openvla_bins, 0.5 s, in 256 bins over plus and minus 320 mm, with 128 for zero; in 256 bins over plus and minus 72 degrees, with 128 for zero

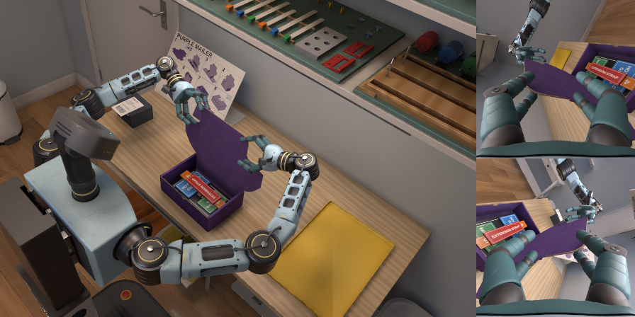R 25 -24 1340, -81 -23 54, 13 -97 -22, 59, tips 19 -38 131, 19 38 131, -19 38 131, -19 -38 131. L -142 -153 1441, 53 80 -26, -62 59 52, 60, tips 19 38 131, 19 -38 131, -19 -38 131, -19 38 131. Base. Camera 2031, 8 -68 -73

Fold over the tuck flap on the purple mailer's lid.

124 131 130 153 147 113 135 128 128 128 128 128 128 128 128 128 128 128 128 127 133 128 153 147 113 137 128 128 128 128 128 128 128 128 128 128 128 128 128 128 128
